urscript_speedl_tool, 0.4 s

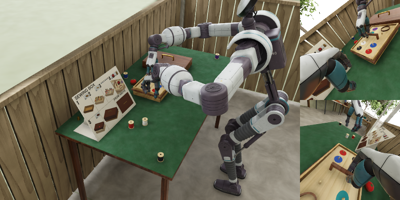R 30 1059 1810, 8 100 -3, -41 0 -91, 8, tips 20 41 152, 27 69 153, 6 68 153. L 16 998 1478, 0 100 0, 62 0 -79, 56, tips 21 -20 153, 30 -96 155, 6 -96 155. Base. Camera 1158, 0 58 81, 100 -1 0

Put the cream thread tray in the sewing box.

speedl(in_tool([-0.001, 0.000, 0.005, 0.00, 0.00, 0.00]), a=5) # right
rq_move(255) # right
set_thumb([0.000, 0.000, 0.000]) # right
set_index([0.000, 0.000, 0.000]) # right
set_middle([0.000, 0.000, 0.000]) # right
speedl(in_tool([0.000, 0.000, 0.000, 0.00, 0.00, 0.00]), a=5) # left
rq_move(135) # left
set_thumb([0.000, 0.000, 0.000]) # left
set_index([0.000, 0.000, 0.000]) # left
set_middle([0.000, 0.000, 0.000]) # left
set_base([0.000, 0.000, 0.000])
